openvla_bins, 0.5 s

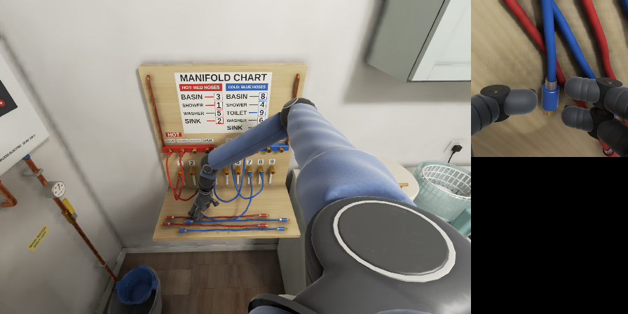R -185 300 1166, -21 74 63, -55 45 -71, 23, tips 0 -23 158, 15 23 159, -15 23 159. Base. Head -48 37. Camera 965, 0 -80 -60

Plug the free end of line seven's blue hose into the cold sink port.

128 139 136 128 128 128 37 128 126 129 128 127 129 128 128 129 128 128 128 128 128
